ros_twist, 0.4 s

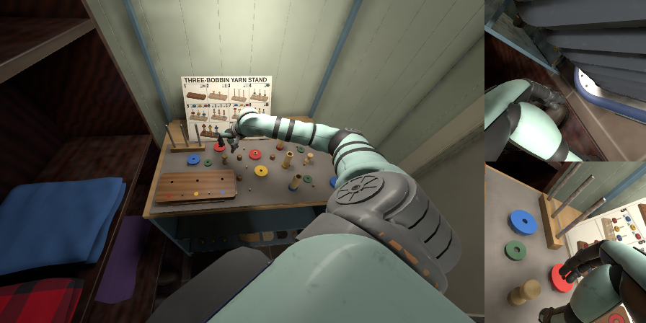R 514 -295 921, 0 0 -100, 97 26 0, 44, tips 12 11 104, 18 68 105, 3 68 106. L 39 246 467, -25 13 -96, -85 44 28, 81, tips 13 10 103, 18 -89 104, 3 -90 105. Base. Head -36 48. Camera 86 -47 1435, 50 -39 -77, -58 -81 3

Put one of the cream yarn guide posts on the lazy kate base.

right_twist: {linear: {x: -0.010, y: 0.039, z: -0.076}, angular: {x: 0.00, y: 0.00, z: 0.00}}
right_gripper: {position: 0.044}
right_thumb: {thumb_x: 0.000, thumb_y: 0.000, thumb_z: 0.000}
right_index: {index_x: 0.000, index_y: 0.000, index_z: 0.000}
right_middle: {middle_x: 0.000, middle_y: 0.000, middle_z: 0.000}
left_twist: {linear: {x: 0.000, y: 0.000, z: 0.000}, angular: {x: 0.00, y: 0.00, z: 0.00}}
left_gripper: {position: 0.081}
left_thumb: {thumb_x: 0.000, thumb_y: 0.000, thumb_z: 0.000}
left_index: {index_x: 0.000, index_y: 0.000, index_z: 0.000}
left_middle: {middle_x: 0.000, middle_y: 0.000, middle_z: 0.000}
cmd_vel: {linear: {x: 0.000, y: 0.000}, angular: {z: 0.000}}
head: {pan: 0.00, tilt: 0.00}
